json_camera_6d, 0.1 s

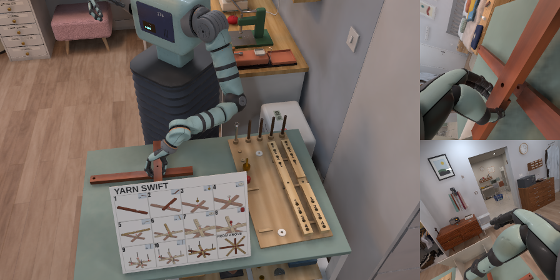R -317 -417 1233, 75 66 -7, -56 57 -61, 81, tips 13 -10 103, 18 89 104, 3 90 105. L -200 127 1463, 4 90 43, 100 -7 6, 26, tips 13 -20 105, 20 -59 106, 5 -58 105. Base. Camera 1185, -1 -70 -72
{"right": {"position": [-0.317, -0.417, 1.233], "rotation": [0.362, -0.494, -0.791, -0.557, 0.566, -0.608], "gripper": 0.081, "thumb": [0.013, -0.010, 0.103], "index": [0.018, 0.089, 0.104], "middle": [0.003, 0.090, 0.105]}, "left": {"position": [-0.200, 0.127, 1.463], "rotation": [-0.083, -0.422, 0.903, 0.996, -0.071, 0.059], "gripper": 0.026, "thumb": [0.013, -0.020, 0.105], "index": [0.020, -0.059, 0.106], "middle": [0.005, -0.058, 0.105]}, "base": [0.000, 0.000, 0.000]}

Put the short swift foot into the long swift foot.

{"right": {"position": [-0.317, -0.416, 1.233], "rotation": [0.361, -0.494, -0.791, -0.557, 0.566, -0.608], "gripper": 0.081, "thumb": [0.013, -0.010, 0.103], "index": [0.018, 0.089, 0.104], "middle": [0.003, 0.090, 0.105]}, "left": {"position": [-0.200, 0.128, 1.465], "rotation": [-0.083, -0.420, 0.904, 0.996, -0.070, 0.058], "gripper": 0.011, "thumb": [0.015, -0.046, 0.096], "index": [0.019, -0.046, 0.102], "middle": [0.005, -0.045, 0.101]}, "base": [0.000, 0.000, 0.000]}
